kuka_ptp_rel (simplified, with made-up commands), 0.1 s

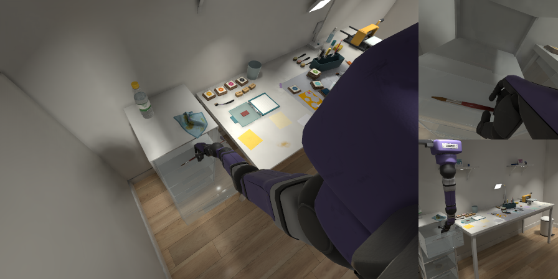R joints 107 20 35 -20 -21 15, -33 -514 4, 35 0 -94, -21 -97 -8, 8, tips 17 28 104, 18 67 105, 6 36 87, -9 32 78, -18 33 70. Torso joints 452. Base. Head -122 58. Camera 163 -59 976, -28 -45 -85, -85 53 0

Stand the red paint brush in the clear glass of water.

PTP_REL {A1 0.02, A2 -0.08, A3 -0.24, A4 0.02, A5 0.25, A6 -0.12}
